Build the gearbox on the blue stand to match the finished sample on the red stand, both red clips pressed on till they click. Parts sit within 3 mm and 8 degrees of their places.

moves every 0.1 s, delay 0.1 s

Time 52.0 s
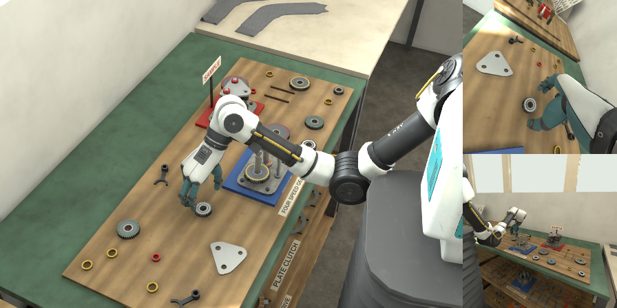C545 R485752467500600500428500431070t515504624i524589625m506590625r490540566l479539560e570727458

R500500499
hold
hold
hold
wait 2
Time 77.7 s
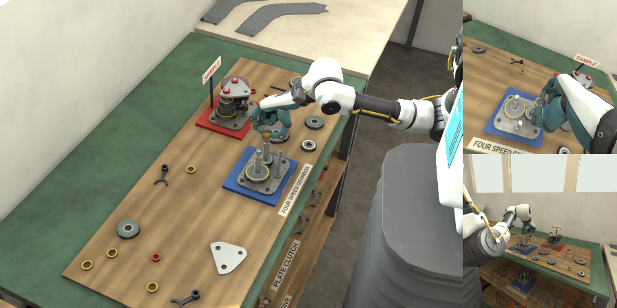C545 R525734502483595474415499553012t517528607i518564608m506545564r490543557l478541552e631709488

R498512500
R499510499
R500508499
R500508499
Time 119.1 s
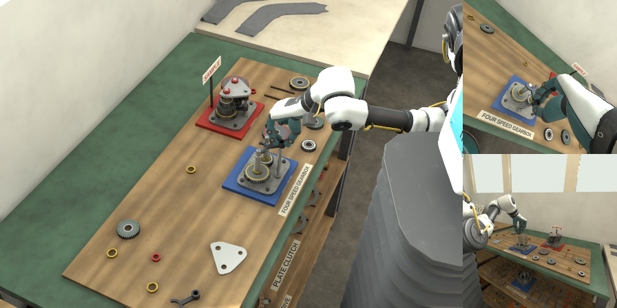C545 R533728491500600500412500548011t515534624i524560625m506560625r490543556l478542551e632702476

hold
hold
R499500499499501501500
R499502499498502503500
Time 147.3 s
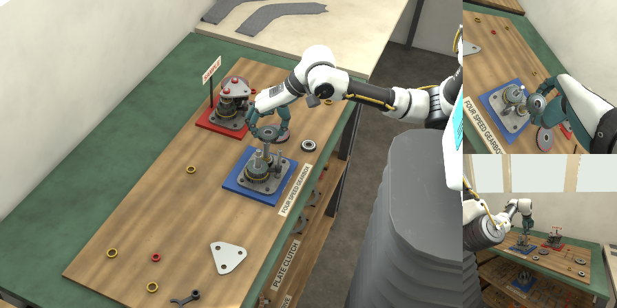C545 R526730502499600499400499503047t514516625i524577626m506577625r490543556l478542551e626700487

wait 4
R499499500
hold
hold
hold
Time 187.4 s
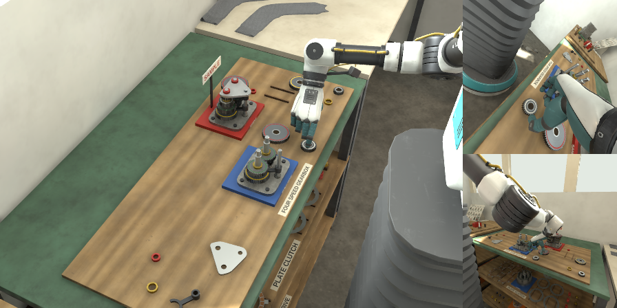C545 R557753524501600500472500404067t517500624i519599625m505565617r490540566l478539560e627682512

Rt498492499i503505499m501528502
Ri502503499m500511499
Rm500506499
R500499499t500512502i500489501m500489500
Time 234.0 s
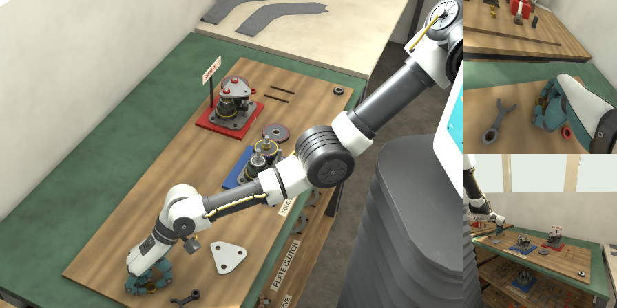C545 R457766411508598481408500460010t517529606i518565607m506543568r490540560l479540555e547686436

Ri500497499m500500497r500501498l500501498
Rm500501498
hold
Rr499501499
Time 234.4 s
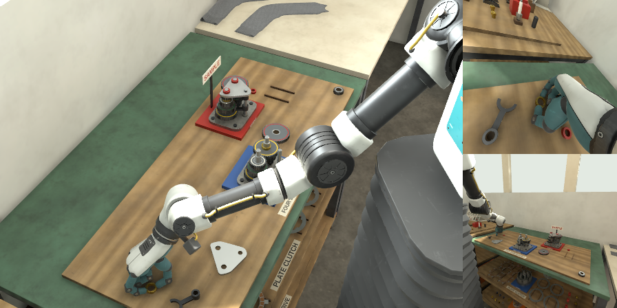C545 R457766411508598481408500460011t518529606i518565607m506544564r490541558l478541553e547686436

R501499500
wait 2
R501496500
R501492500
R501484499
R502477499500499500500t500503499i501496498r500501500
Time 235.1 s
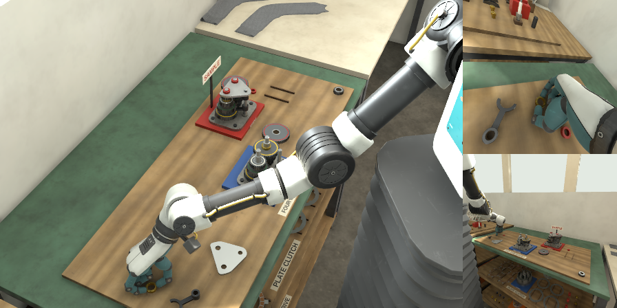C545 R457765411508598481408500461011t518529606i517565607m506544564r490541558l478541553e549688436

R505470504500497500500
R510465511500495500500t500504499i501495498m500500499r500501499l500501499
R521467526500489500500
R531473539500484500500t500505498i501494498
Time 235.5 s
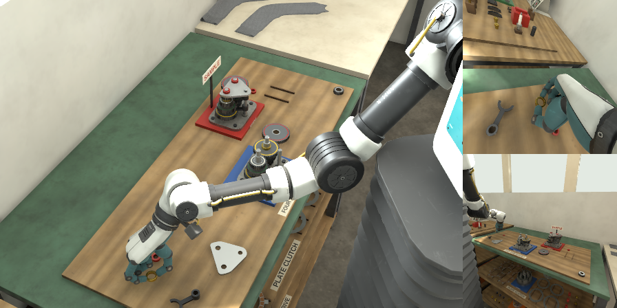C545 R460753414508598481410499456011t518529606i518565607m506544564r490542557l478541552e556694439

R536477546500481500500t500506498i501493498r500501499l500500499
R536478547500480499500t500507497i501493497m500501499
R536479547500480499500t500508497i501492496
R537480547500480499500
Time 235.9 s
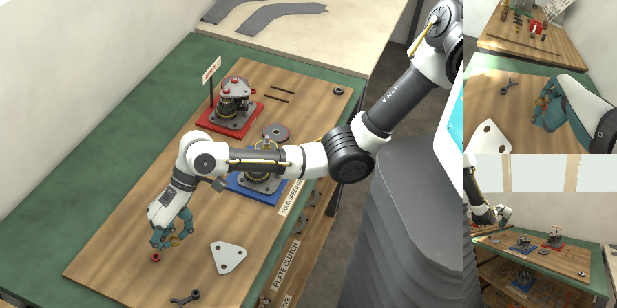C545 R474744433512598485425500434011t517529606i518565607m506545563r490543556l478542551e565700457

R538482547499480499500
R537484547499479499500
R537486548500479499500
R538487549500479499500
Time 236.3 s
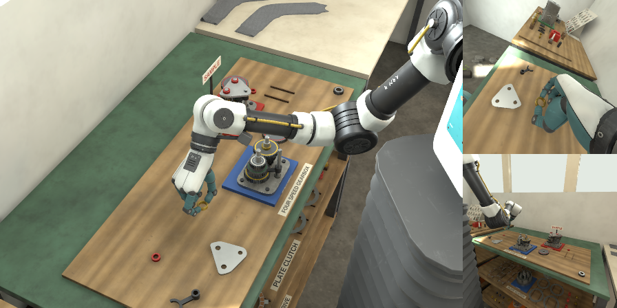C545 R490737452516598489446500416011t517529606i518565607m506545563r490543556l478542551e572698480

R539489549499480499500
R538490549499480499500
R538492550500480499500
R537493548500480499500
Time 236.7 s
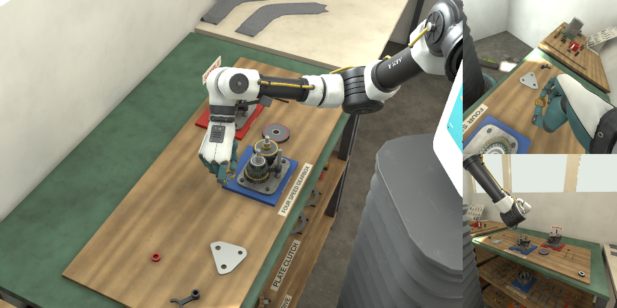C545 R505734472519598495472500404011t517529606i518565607m506545563r490543556l478542551e580687503

R532498541499483499500
R525502532499486499500
R517504522500491499500
R511503513500494500500t501506498i501494498
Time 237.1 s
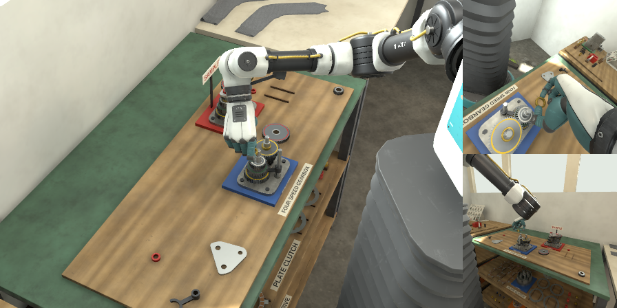C545 R518734488520598499495500400011t517529606i518565607m506545563r490543556l478542551e585679514

R505501506t501503499i501496499
Rm500499501
Rr500500501l501500501
R500499499
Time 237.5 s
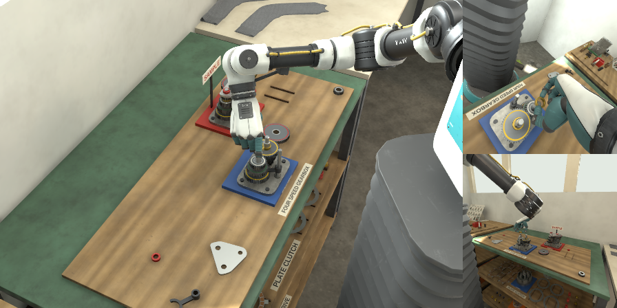C545 R520735491520598499498499400011t518529606i518565608m506545563r490543556l478542551e586678515

hold
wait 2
R500503499502500501500
R499507498504501503500
R500510498
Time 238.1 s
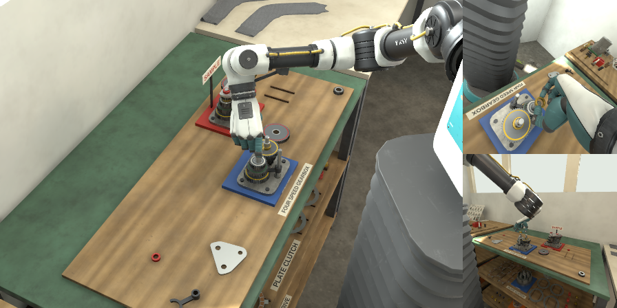C545 R519736491519598501498501400011t518529606i518565608m506544564r490543557l478542552e586679514

R500509499502500501500
R500508499
R500507499
R500507499
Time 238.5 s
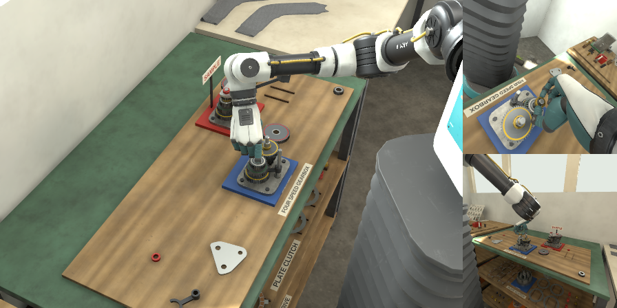C545 R519740490518598503497503400011t518529606i518565608m506544564r490543557l478542552e586681511

R500508499
R500509499
R501508499
R501505499
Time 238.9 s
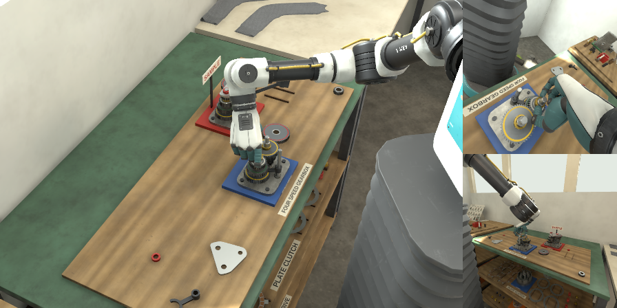C545 R519744491518598503497503400011t518529606i518565608m506544564r490543557l478542552e586684509

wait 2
Rt499503499i500497499m500500501
Rt500501500i500499500m500500501
Rt500499500i500501500m500500499
Rt500496500i500503500m500500499
R500499499t500494501i500505500
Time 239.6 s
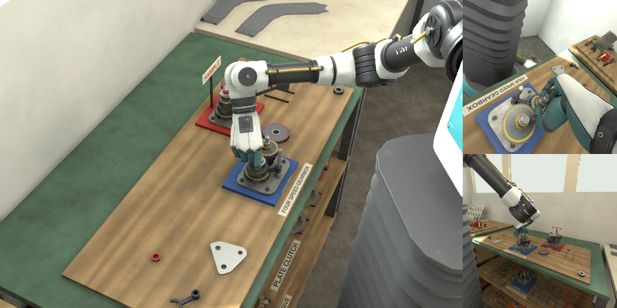C545 R519745490518598503497503400012t518528607i518566608m506544564r490543557l478542552e586684509

Rt499494500i499506500m500499505r500500502l500500502
Rt499497500i499503500m500499507r500497504l501498505
Rm500499507r500498504l500499504
R500498499t500501500m500500506
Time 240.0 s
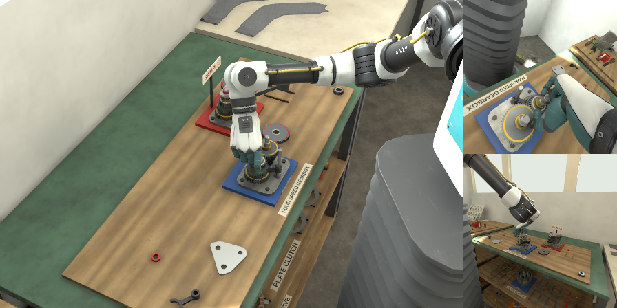C545 R519745490518598503497503400020t517522607i517571608m506543569r490541560l479540555e586684509

R500493499r500500502l500500502
R500488499r500500502
R500480500r500500502
R501474500m500500501r500500502l500500501
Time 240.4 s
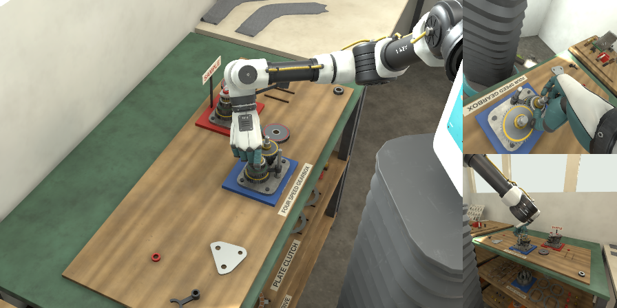C545 R519742490518598503497503400020t517523607i517571608m506543574r490541563l478540558e586682511

R501472499r500500502
R501476498
R500485498r500499501l501499501
R500493499r500499501
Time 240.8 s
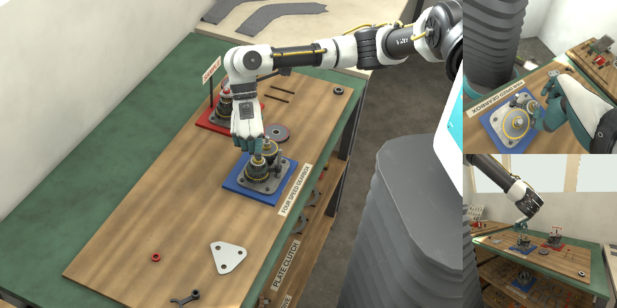C545 R519732491517598503497504400019t517523607i517571608m506543574r490541565l478540558e587675517

hold
hold
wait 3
R499499500
hold
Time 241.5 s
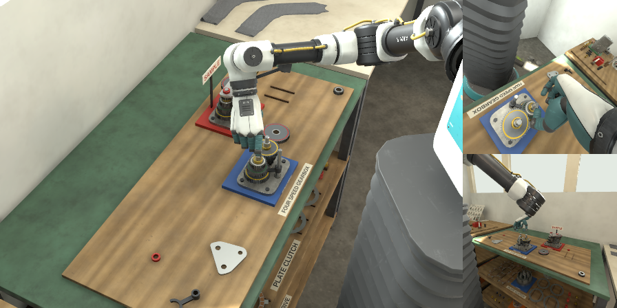C545 R519732491518598503497503400019t517523607i517571608m506543574r490540566l479539559e587675517

hold
hold
B500500503
B500500512
B500500524
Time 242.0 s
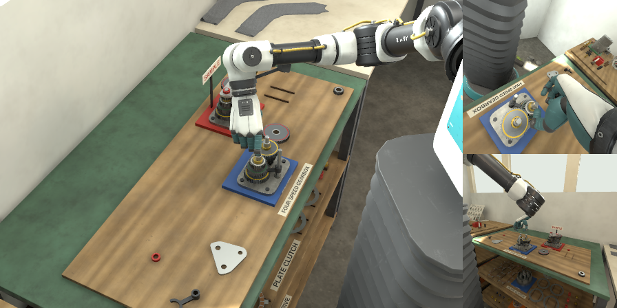C545 R519732490518598503498503400019t517523607i517571608m506543574r490540566l479539559e585675516

B500500537
B500500548
B500500559
B500500567
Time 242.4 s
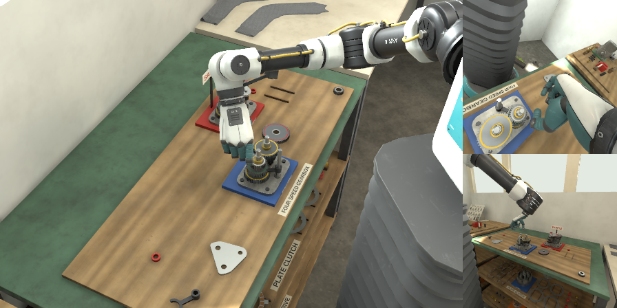C545 R510732479517598505509503400019t517523607i517571608m506543574r490540566l479539559e571675512

B500500574
B500500578
B500500580
B500500580
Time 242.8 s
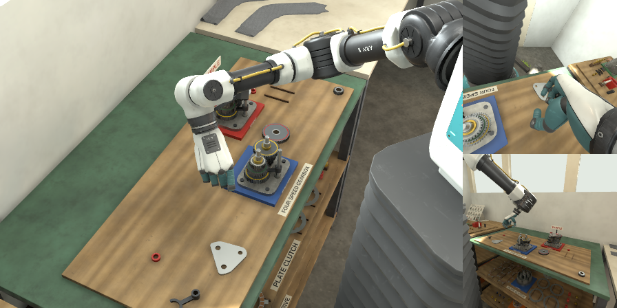C545 R497732456516598509531503405019t517523607i517571608m506543574r490540566l479539559e549676501

B500500577
B500500573
B500500567
B500500558
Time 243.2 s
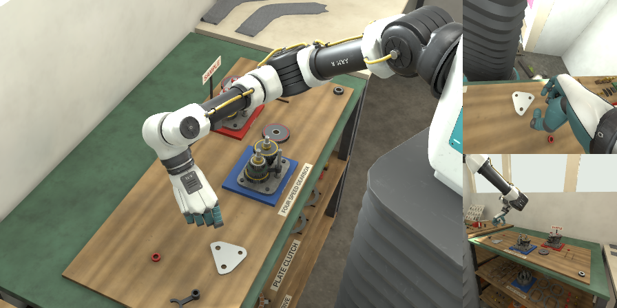C545 R489732430513598512551504414019t517523607i517571608m506543574r490540566l479539559e530676486

B500500547
B500500535
B500500522
B500500509
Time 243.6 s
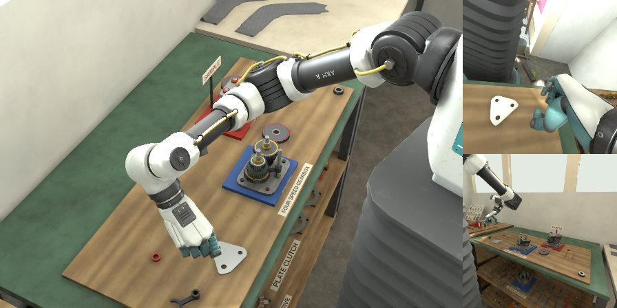C545 R487732415512598514561504421019t517523607i517571608m506543574r490540566l479539559e522676477

hold
hold
R500502498499497501500 B500500500
R499507496498493502500
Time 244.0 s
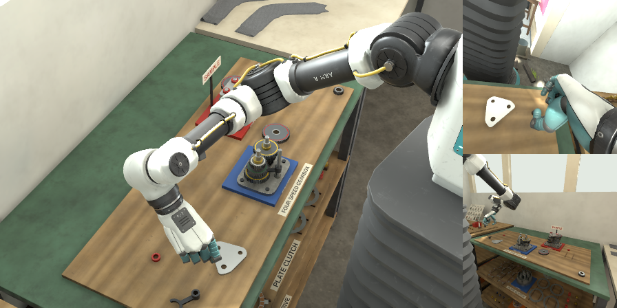C545 R487732414512598513562503422019t517523607i517571608m506543574r490540566l479539559e522676476

R497514493497487502500
R495520492496482503500
R494526490494477504500
R494530489493474504500
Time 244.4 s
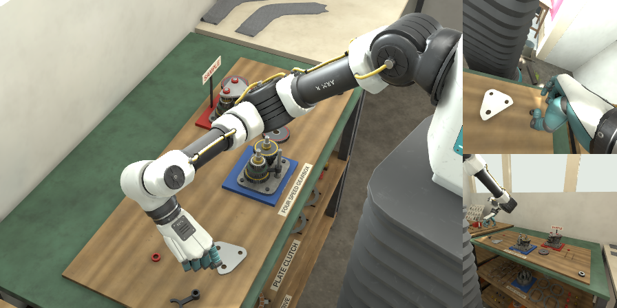C545 R485739411506599510576502435019t517523607i517571608m506543574r490540566l479539559e525686464

R495528490493476503500
R496523491494481502500
R497515495496487502500
R499509496498492501500
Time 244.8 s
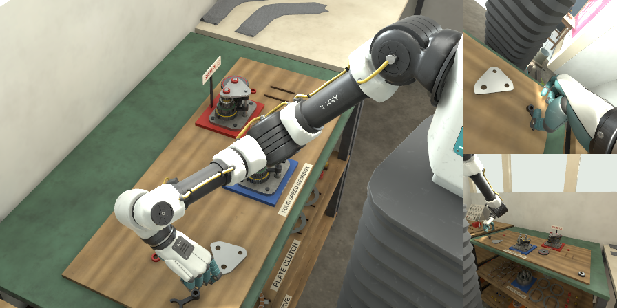C545 R482750407501600501592500461019t517523607i517571608m506543574r490540566l479539559e526691449

R500503499499496501500
hold
hold
hold
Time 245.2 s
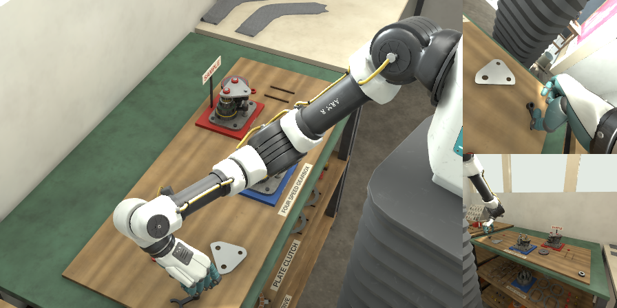C545 R482752406500600499594500466019t517523607i517571608m506543574r490540566l479539559e526691448

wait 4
Rt500499501i500501502
Rt501494508i500508510m499501511
Rt502482516i501521516m498515535
R502498500t499472515i505529513m499537546
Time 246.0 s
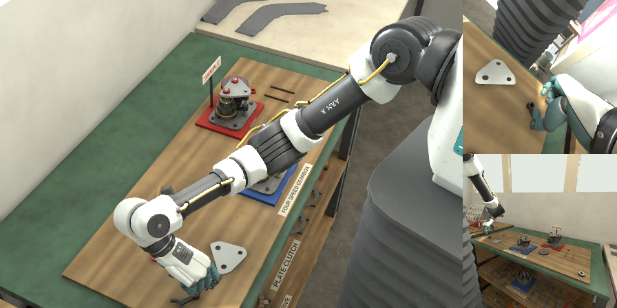C545 R482752406500600499594500466033t518516616i516582620m505545590r490540566l479539559e526691448

Rt500473508i506521506m501557536
R501498500t498483501i505509501m502546516
Rt498492499i503504499m501528502
hold
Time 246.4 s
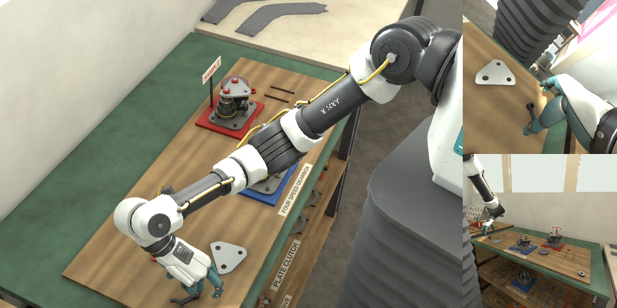C545 R482752407500600499594500466096t516489623i523603625m506603626r490540566l479539559e526691448

Rm500504499
R501499500t499512501i500487501m500489500
R501501499t500516501i500489501
R501502498501499500500t500515501i500488500m500488500
